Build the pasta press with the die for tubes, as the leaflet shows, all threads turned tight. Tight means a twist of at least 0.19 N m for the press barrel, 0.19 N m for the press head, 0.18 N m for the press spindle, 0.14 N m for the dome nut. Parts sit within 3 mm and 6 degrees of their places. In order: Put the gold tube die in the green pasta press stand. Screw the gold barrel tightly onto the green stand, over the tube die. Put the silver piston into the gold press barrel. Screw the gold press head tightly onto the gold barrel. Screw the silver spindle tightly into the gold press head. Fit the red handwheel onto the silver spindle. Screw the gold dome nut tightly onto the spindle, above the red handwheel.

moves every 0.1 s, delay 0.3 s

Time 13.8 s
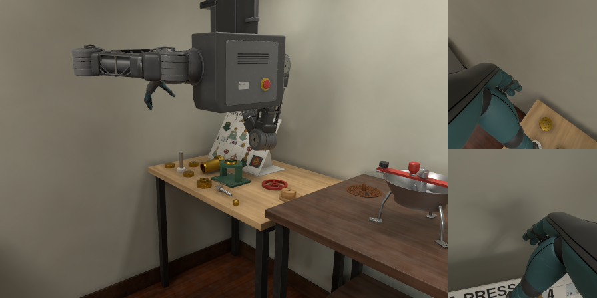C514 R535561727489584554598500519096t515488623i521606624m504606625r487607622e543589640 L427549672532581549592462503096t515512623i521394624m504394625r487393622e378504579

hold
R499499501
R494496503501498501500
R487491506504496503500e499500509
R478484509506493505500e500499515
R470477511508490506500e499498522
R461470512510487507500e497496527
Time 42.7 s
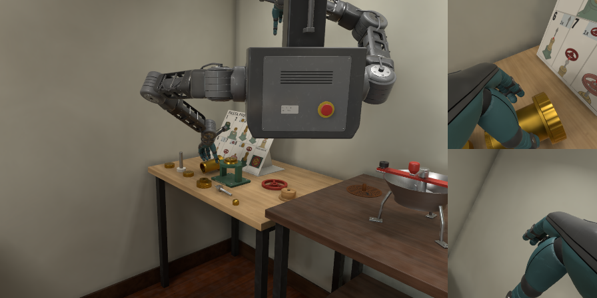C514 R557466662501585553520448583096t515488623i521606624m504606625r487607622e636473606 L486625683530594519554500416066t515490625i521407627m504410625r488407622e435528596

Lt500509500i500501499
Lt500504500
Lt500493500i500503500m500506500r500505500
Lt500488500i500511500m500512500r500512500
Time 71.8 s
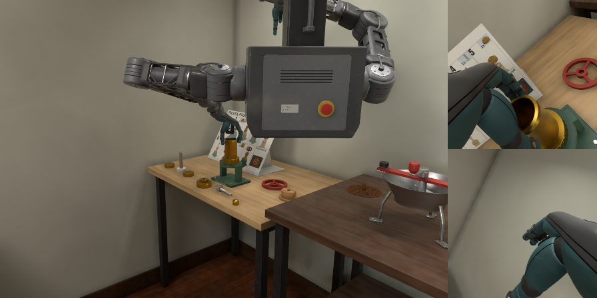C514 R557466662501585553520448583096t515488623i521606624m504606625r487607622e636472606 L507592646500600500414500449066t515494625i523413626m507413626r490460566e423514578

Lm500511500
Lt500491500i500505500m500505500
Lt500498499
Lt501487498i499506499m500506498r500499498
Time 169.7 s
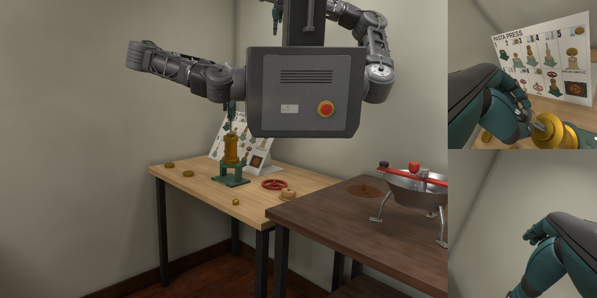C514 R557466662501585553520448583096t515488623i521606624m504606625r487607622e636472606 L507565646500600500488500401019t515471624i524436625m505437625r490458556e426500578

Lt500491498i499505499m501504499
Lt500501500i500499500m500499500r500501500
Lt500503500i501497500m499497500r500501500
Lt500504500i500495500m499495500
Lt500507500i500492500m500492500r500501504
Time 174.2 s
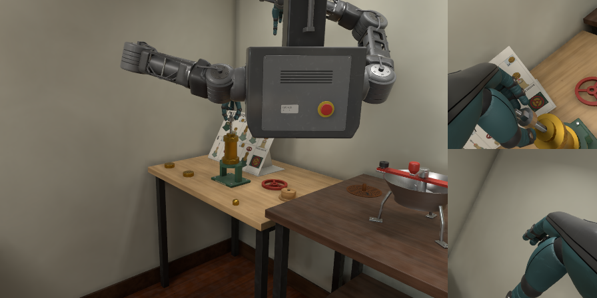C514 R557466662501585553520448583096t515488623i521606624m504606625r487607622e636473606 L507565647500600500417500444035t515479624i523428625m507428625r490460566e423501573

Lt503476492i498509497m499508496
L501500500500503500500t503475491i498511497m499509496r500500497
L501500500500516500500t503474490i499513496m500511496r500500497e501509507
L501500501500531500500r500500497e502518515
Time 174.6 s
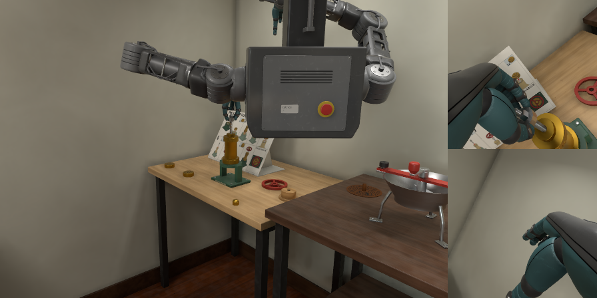C514 R557466662501585553520448583096t515488623i521606624m504606625r487607622e636473606 L507565647500600500417500444023t515472624i524434625m506435624r490460565e423501573

L501500501500541500500t502475491i499514496r500500497e507519524
L501501500500548500500i498513496r500500497
L501501500500551500500
L501501500500552500500r500499498
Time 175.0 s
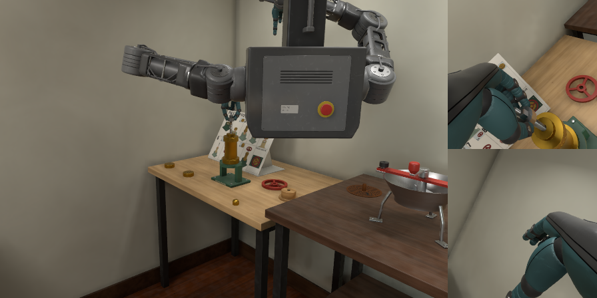C514 R557466662501585553520448583096t515488623i521606624m504606625r487607622e636473606 L507565647500600500406500465020t515470624i524435625m506436624r490460561e424504576

L501501500500553500500
L500501500500553500500e532496537
L500501500500552501500r500499499
L500501500500552501500e535490530
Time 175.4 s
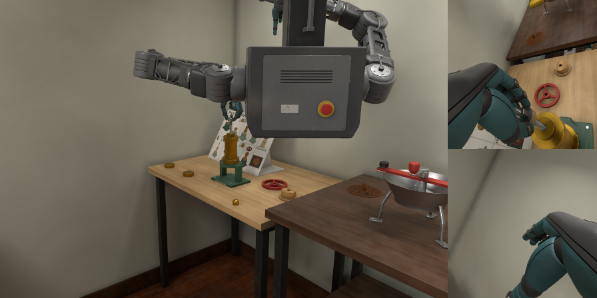C514 R557466662501585553520448583096t515488623i521606624m504606625r487607622e636472606 L507566647500600500407500537020t515470624i524435625m506436624r490460558e431507590

L500501500500552501500
L500500500500552501500r500499499
L500500500500552500500e526489515
L500501500500552500500e526475509
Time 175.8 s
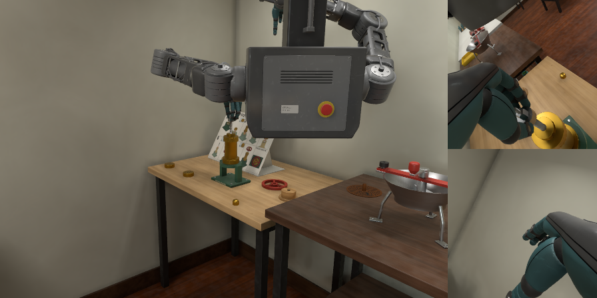C514 R557466662501585553520448583096t515488623i521606624m504606625r487607622e636473606 L508566647501600500460501592020t515470624i524435625m506436624r490458557e445505604

L500501500501551501500
L500500500501551500500
L500500500500552500500
L500501501500552500500
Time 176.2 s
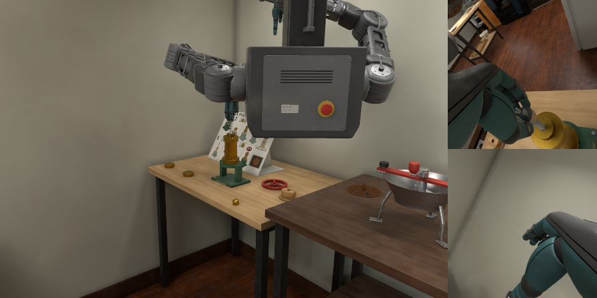C514 R557466662501585553520448583096t515488623i521606624m504606625r487607622e636472606 L508566647501600499536501593020t514470624i524435625m506436624r490457556e457499611

L500500501500552500500e492490492
L500500501500551500500
L500501501500551500500
L500500501500552499500e475493480
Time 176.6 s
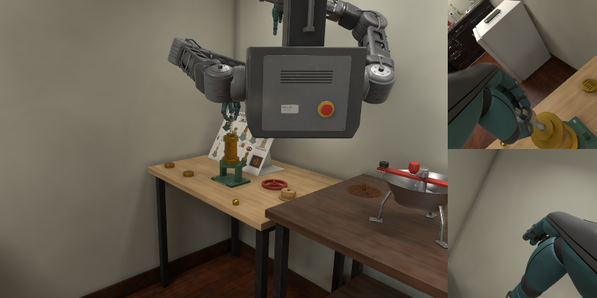C514 R557466662501585553520448583096t515488623i521606624m504606625r487607622e636473606 L508566646500600499591500541020t514470624i524435625m506436624r490457556e459496611

L500500501500552499500
L500501501501552499500
L500500501500551499500
L500500501500551500500
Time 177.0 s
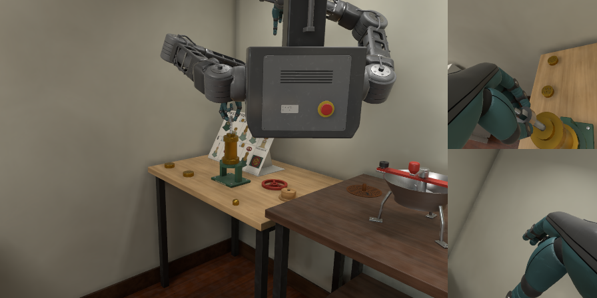C514 R557466662501585553520448583096t515488623i521606624m504606625r487607622e636473606 L508566646500600499594500465020t514470624i524436625m506436624r490457556e451492605

L501501501500551500500e462517460
L501501501500551499500
L501500501500542499500t505475490
L501500501501523499500
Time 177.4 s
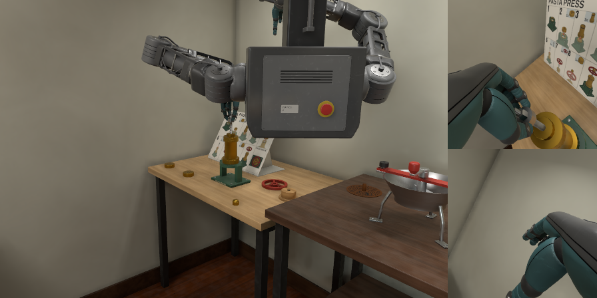C514 R557466662501585553520448583096t515488623i521606624m504606625r487607622e636473606 L507566646499600499543499410020t513471624i524436625m506436624r490457556e436496591

L501500501
hold
hold
Lt503484496i499507498m500506498
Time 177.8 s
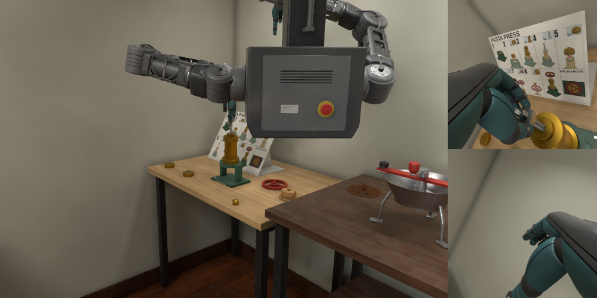C514 R557466662501585553520448583096t515488623i521606624m504606625r487607622e636473606 L507566646500600500487500401020t514471624i524436625m506437624r490457556e425503578

Lt500497500i500501500m500501500
Lt500502500i500498500m500498500
Lt500503500i500496500m500496500
Lt501507499i500492500m500492500r500501502
Lt501507500i500494501m500492501r500501505
Lt501505501m500495501r500502506
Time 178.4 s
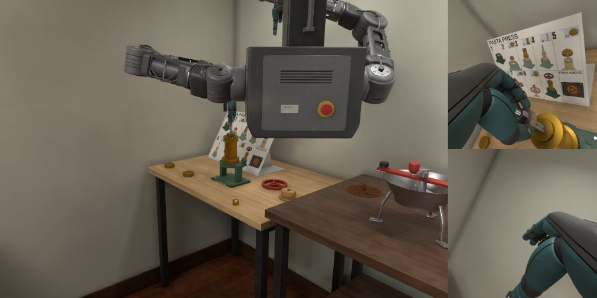C514 R557466662501585553520448583096t515488623i521606624m504606625r487607622e636473606 L507566647500600500486500401024t514474624i524435625m506435624r490457556e425503577

Lt501501501r500502506
L500500500499492501500i500499500r500501505
L500500500499472500500e513494522
L500500500500455500500r500500502
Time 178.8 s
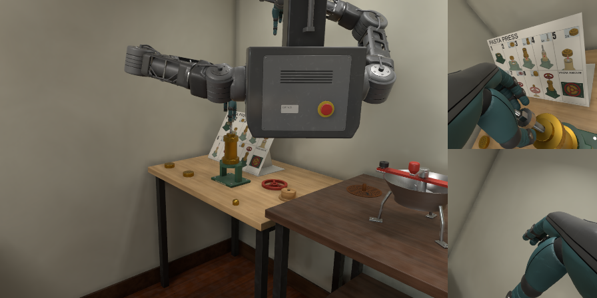C514 R557466662501585553520448583096t515488623i521606624m504606625r487607622e636473606 L508566647500600500486500401038t514481624i524428626m506427625r490459561e425503578

L501500500500449500500r500500501
L501499500500448500500e541480542
L500499501500448501500e541480537
L500499501500448501500
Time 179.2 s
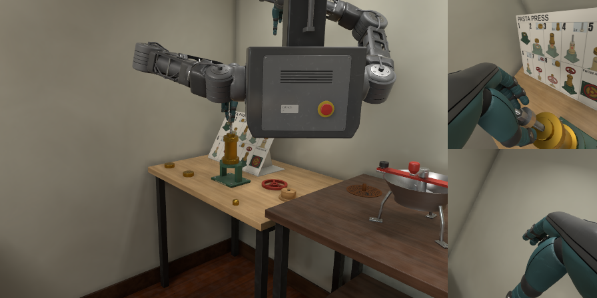C514 R557466662501585553520448583096t515488623i521606624m504606625r487607622e636473606 L507566646500600499532499405037t515479625i524427626m506427625r490460565e430501586

L500500500499448501500e538489527
L500500500499448501500e538483520
L500499501500448501500e532486515
L500500500500448500500e526490511
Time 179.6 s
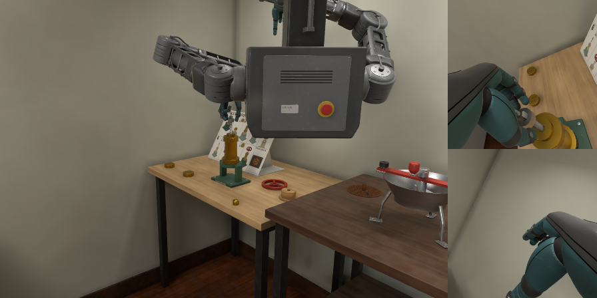C514 R557466662501585553520448583096t515488623i521606624m504606625r487607622e636473606 L508566647501600499589499455037t515479625i524427626m506427625r490460566e447494602

L500500500500448500500
L500500500500448500500e509505507
L500500500500448500500
L499500500500448500500
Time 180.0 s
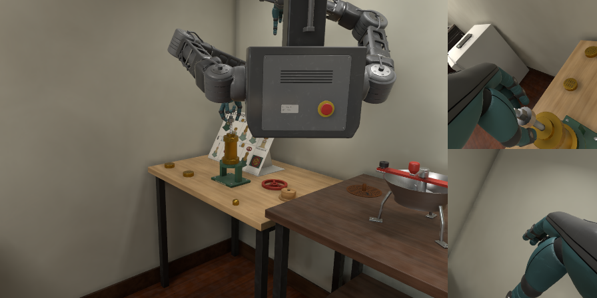C514 R557466662501585553520448583096t515488623i521606624m504606625r487607622e636472606 L508566647500600499595500531037t515479625i524427626m506427625r490460566e460488609

L499500500499449500500
L499500500500449500500
L499501500500448500500
L499501500500448500500
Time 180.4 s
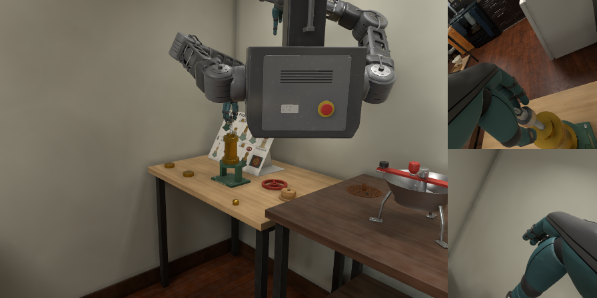C514 R557466662501585553520448583096t515488623i521606624m504606625r487607622e636473606 L508566647500600500546500589037t515479625i524427626m506427625r490460566e461492611

L500500500500449500500
L500499500500449500500
L499500499500448500500e463510470
L499500499500448499500
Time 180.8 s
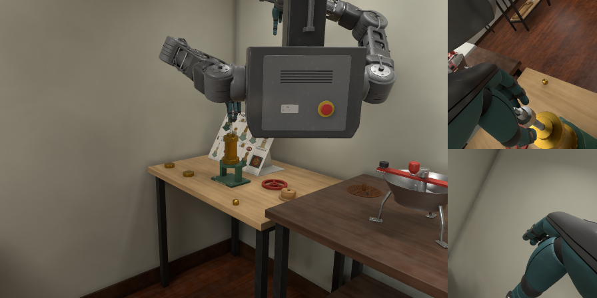C514 R557466662501585553520448583096t515488623i521606624m504606625r487607622e636473606 L507566647500600500470500596037t515479625i524427626m506427625r490460566e452495607

L500500499500449499500e465510463
L500500500500449500500e468513463
L500500500500448500500
L500500499500450500500
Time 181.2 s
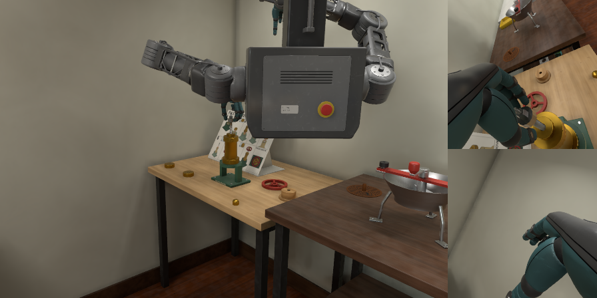C514 R557466662501585553520448583096t515488623i521606624m504606625r487607622e636473606 L507566647500600500412500547037t515479625i524427626m506427625r490460566e437498595

L500500499500456499500
L501500500500461499500
L501500500500472499500
L501499500500486499500
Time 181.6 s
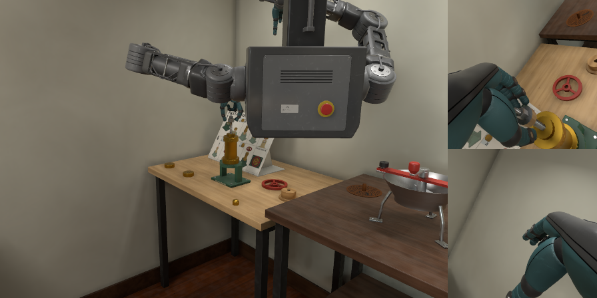C514 R557466662501585553520448583096t515488623i521606624m504606625r487607622e636472606 L507566647499600499403499475037t515479625i524427626m506427625r490460566e426502579

L500500500500496500500
hold
Lt500488500i500512500m500511500
Lt500492498i499504499m500503499
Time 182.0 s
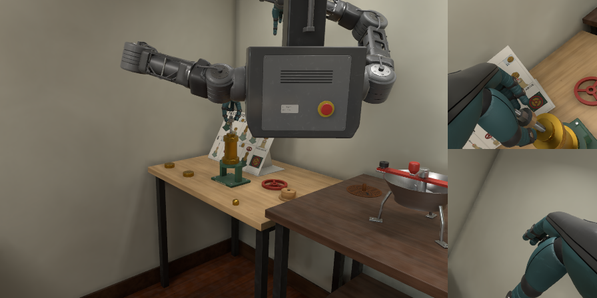C514 R557466662501585553520448583096t515488623i521606624m504606625r487607622e636473606 L508566647501600500417500444037t515479625i524427626m506427625r490460566e423501573

Lt500496500i500504500m500504500
Lt500499500i500503500m500503500
Lt501488498i499508499m500507499r500500499
Lt502477493i498513497m500511496r500500497
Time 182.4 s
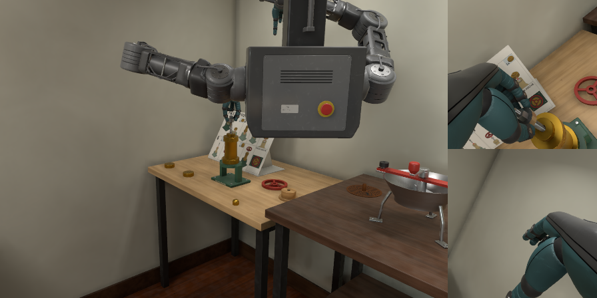C514 R557466662501585553520448583096t515488623i521606624m504606625r487607622e636472606 L507566647500600500417500444025t515473624i524434625m506433625r490460566e423501573

Lt503471489i498514495m499512495
Lr500500497
L500500501500509500500t502472490i498515495m499512495r500500497
L500500501500525500500m500512495e501515511
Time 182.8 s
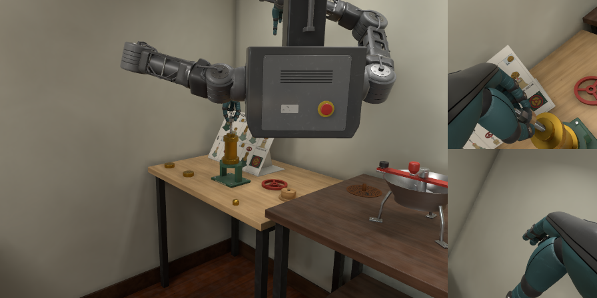C514 R557466662501585553520448583096t515488623i521606624m504606625r487607622e636472606 L507566646500600500417500444021t515472624i523436625m506436625r490460564e423501573

L500500501500536500500r500500497e504521519
L500500501500544500500t502472489r500499497
L500500501500550500500
L500500501500552500500
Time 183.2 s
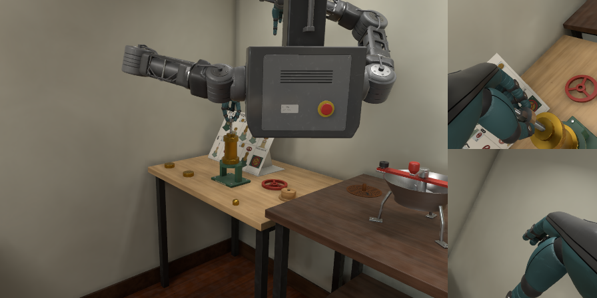C514 R557466662501585553520448583096t515488623i521606624m504606625r487607622e636472606 L507566646500600499406500465020t516471624i524437625m506437625r490460561e423503575

L500500501500552500500r500499498
L500500501500553500500
L500500501500553500500
L501500501500552500500r500499499e535491532
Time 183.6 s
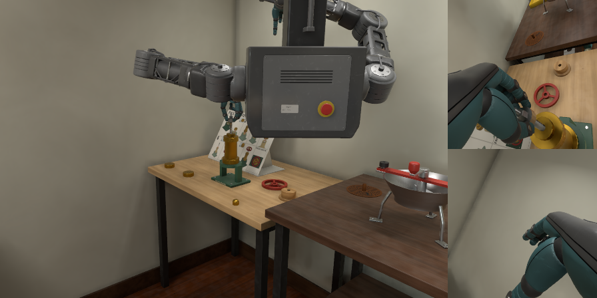C514 R557466662501585553520448583096t515488623i521606624m504606625r487607622e636472606 L507566647500600500407500537019t516471624i524436625m506436625r490459558e430506588

L501500500500552501500
L501500500500553501500
L501500501500553501500e528493518
L501500501501553501500e528481513
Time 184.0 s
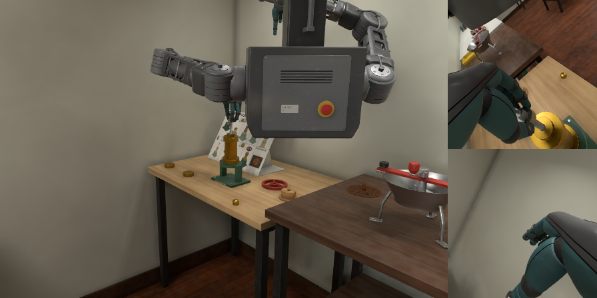C514 R557466662501585553520448583096t515488623i521606624m504606625r487607622e636473606 L507567647501600500459501591019t516471624i524436626m506436625r490458556e443505603

L501500500501553500500e526471507
L500500500500552500500e520474503
L500500500500552501500e512482500
L501500500501553501500
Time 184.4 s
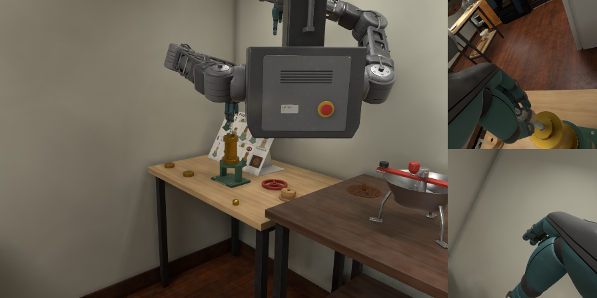C514 R557466662501585553520448583096t515488623i521606624m504606625r487607622e636473606 L508567647501600500536500593019t516471624i524436626m506436625r490457556e455501611

L500500500501553500500t501473490e498489494
L500500501501552500500
L500500501500552500500
L500500500500552500500
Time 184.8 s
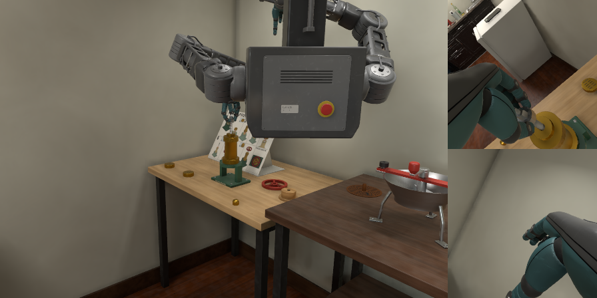C514 R557466662501585553520448583096t515488623i521606624m504606625r487607622e636473606 L508567646500600499591500541019t516471624i524436626m506436625r490457556e461493611

L500500500500552500500e473494479
L500500500500552500500
L500500500500551499500
L500500500500551499500
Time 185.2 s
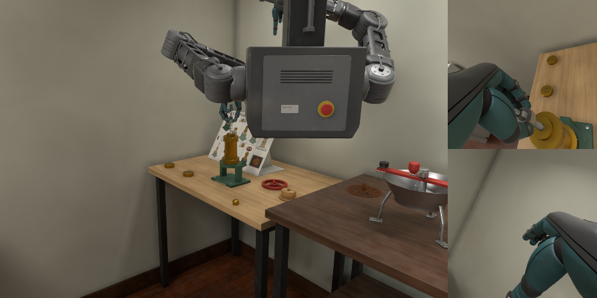C514 R557466662501585553520448583096t515488623i521606624m504606625r487607622e636473606 L508567647500600499594500465019t515471624i524437625m506436625r490457556e454490606

L501500500500552500500
L501500500500551500500e460529460
L500500500500549500500
L500500500501533499500
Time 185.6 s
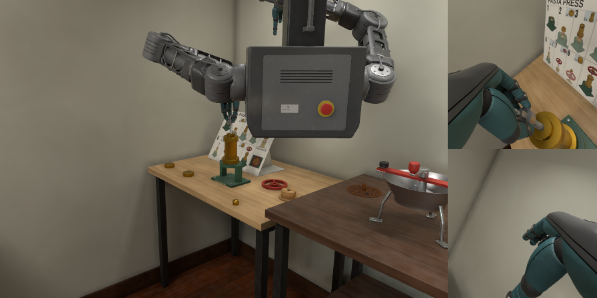C514 R557466662501585553520448583096t515488623i521606624m504606625r487607622e636472606 L508567646500600499543499410019t514471624i524437625m506436625r490457556e439492593

L500500501501513499500
hold
hold
Lt503476492i498512496m500511496
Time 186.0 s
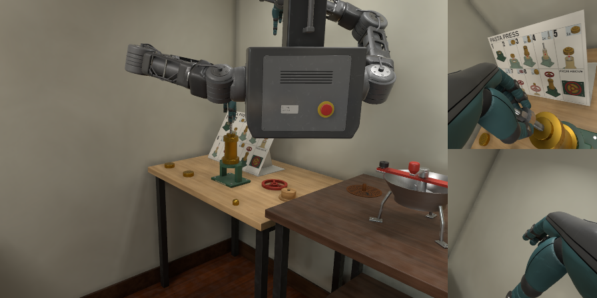C514 R557466662501585553520448583096t515488623i521606624m504606625r487607622e636473606 L507567646500600500487500401019t514471624i524437625m506436625r490457556e425502578

Lt501490497i499505498m500505498
Lt500501500i500499500m500499500
Lt500503500i500497500m500497500
Lt500504500i500495500m500495500
Lt500507500i500491500m500490500r500501504
Lt501506500m500494500r500502506
Lt501503500r500503507
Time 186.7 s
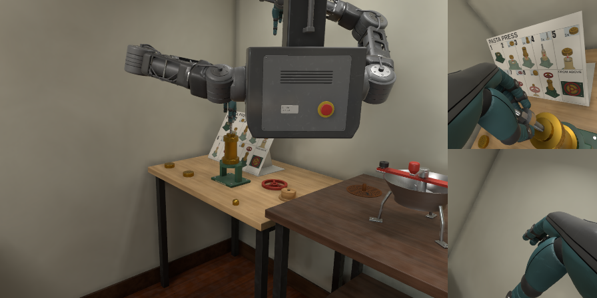C514 R557466662501585553520448583096t515488623i521606624m504606625r487607622e636473606 L508567647500600500486500401025t514474624i524435625m506434625r490457556e425503578

L500500499500499500500i500499500r500501506
L500500499499483500500r500500504e507498513
L500499500499462500500r500500503
L501499501500451500500
